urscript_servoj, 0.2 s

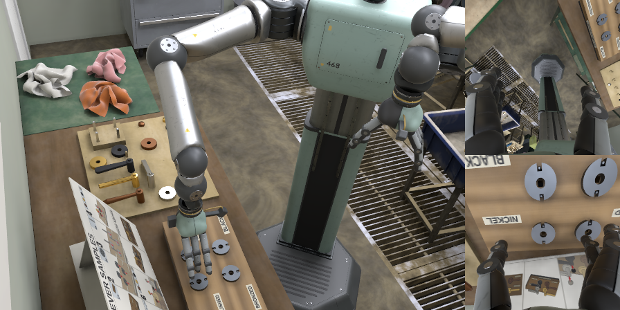R joints 87 42 -112 83 -65 0 94, 563 -299 86, 0 -1 -100, 79 61 0, 126, tips 0 -71 147, 23 97 134, 0 72 147, -23 96 134. L joints 129 33 -96 125 -84 35 -88, 394 117 428, 0 0 -100, 0 -100 0, 126, tips 0 76 145, 23 -74 147, 0 -74 147, -23 -74 147. Torso joints 877. Base. Camera 1307 -10 1160, -71 -18 -68, -31 95 6
servoj([1.5168, 0.7254, -1.9630, 1.4538, -1.1416, -0.0001, 1.6469]) # right
rq_move(1) # right
set_thumb([0.000, -0.071, 0.147]) # right
set_index([0.023, 0.097, 0.134]) # right
set_middle([0.000, 0.072, 0.147]) # right
set_ring([-0.023, 0.096, 0.134]) # right
servoj([2.2495, 0.5775, -1.6762, 2.1853, -1.4586, 0.6161, -1.5287]) # left
rq_move(0) # left
set_thumb([0.000, 0.076, 0.145]) # left
set_index([0.023, -0.074, 0.147]) # left
set_middle([0.000, -0.074, 0.147]) # left
set_ring([-0.023, -0.074, 0.147]) # left
set_torso([0.877])
set_base([0.000, 0.000, 0.0000])

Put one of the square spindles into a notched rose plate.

rq_move(0) # right
set_thumb([0.000, -0.076, 0.145]) # right
set_index([0.023, 0.102, 0.130]) # right
set_middle([0.000, 0.074, 0.146]) # right
set_ring([-0.023, 0.103, 0.129]) # right
set_base([0.000, 0.000, 0.0002])
